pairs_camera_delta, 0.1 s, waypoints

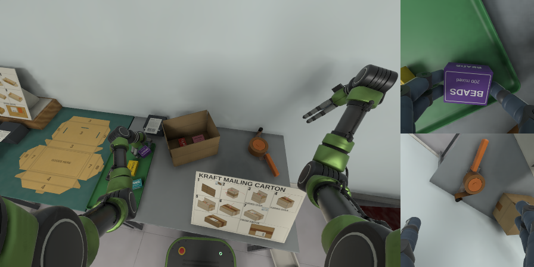R 496 -90 744, -36 43 83, -76 37 -52, 126, tips 0 -75 146, 12 74 147, -12 74 147. L -326 101 1012, 0 59 81, 67 -60 44, 56, tips 0 36 145, 12 -37 147, -12 -37 147. Base. Camera 907, 0 -59 -81

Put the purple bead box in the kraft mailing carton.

R: position x=+1 y=+0 z=+0 rotation rx=-0.2 ry=+0.1 rz=+0.0 thumb thumb_x=+0 thumb_y=+0 thumb_z=+0 index index_x=+0 index_y=+0 index_z=+0 middle middle_x=+0 middle_y=+1 middle_z=+0 | L: position x=+16 y=-51 z=-72 rotation rx=+0.7 ry=+0.4 rz=+0.4 grip=-16 thumb thumb_x=+0 thumb_y=-11 thumb_z=-2 index index_x=+0 index_y=+9 index_z=-1 middle middle_x=+0 middle_y=+9 middle_z=-1 | base forward=+0 left=+1 turn_left=+0.0
